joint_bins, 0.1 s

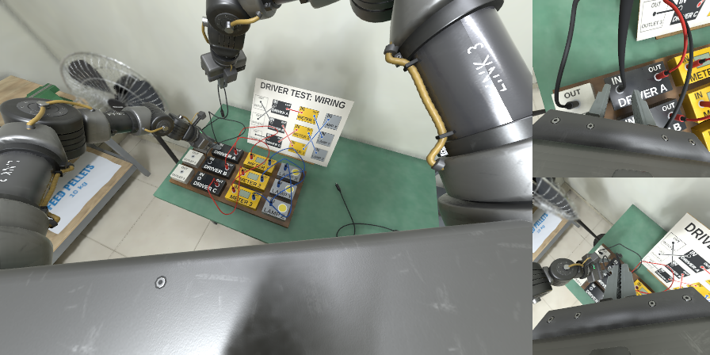R joints 117 -10 -123 70 -44 12 -29, 670 84 379, 44 24 -87, 47 -88 0, 3. L joints 80 27 -120 68 -22 9 82, 672 181 89, 30 -45 -84, -83 -55 0, 37. Torso joints 871. Base. Camera 119 -6 729, 48 -5 -87, -9 -100 0

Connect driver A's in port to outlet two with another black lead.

128 128 128 128 128 128 128 0 136 133 125 138 127 128 132 87 128 128 128 128
